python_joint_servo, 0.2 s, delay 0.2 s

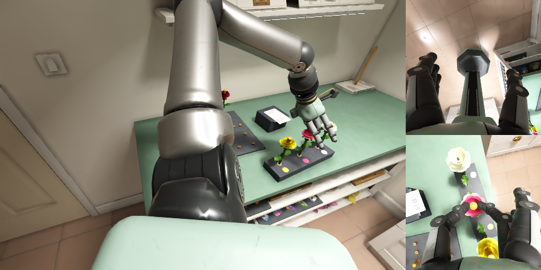R joints -18 123 -139 107 34 12 -31, -306 -646 180, -49 -11 -87, -26 96 3, 11, tips 0 -15 145, 23 80 145, 0 14 147, -23 83 143. L joints 137 12 -114 98 -71 44 -96, 484 33 294, 0 0 -100, 0 -100 0, 126, tips 0 76 145, 23 -74 147, 0 -74 147, -23 -74 147. Torso joints 629. Base. Head -86 41. Camera 58 -87 604, 5 -75 -65, -100 -7 0
right.servo_j([-0.318, 2.139, -2.425, 1.862, 0.586, 0.211, -0.534])
right.gripper.move(0.011)
right.move_thumb(0.000, -0.015, 0.145)
right.move_index(0.023, 0.080, 0.145)
right.move_middle(0.000, 0.014, 0.147)
right.move_ring(-0.023, 0.083, 0.143)
left.servo_j([2.395, 0.217, -1.992, 1.719, -1.236, 0.761, -1.683])
left.gripper.move(0.126)
left.move_thumb(0.000, 0.076, 0.145)
left.move_index(0.023, -0.074, 0.147)
left.move_middle(0.000, -0.074, 0.147)
left.move_ring(-0.023, -0.074, 0.147)
torso.move(0.629)
base.move(0.000, 0.000, 0.000)
head.move(-1.498, 0.710)

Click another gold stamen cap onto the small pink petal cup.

right.gripper.move(0.016)
right.move_thumb(0.000, -0.019, 0.145)
right.move_index(0.023, 0.079, 0.145)
right.move_middle(0.000, 0.016, 0.147)
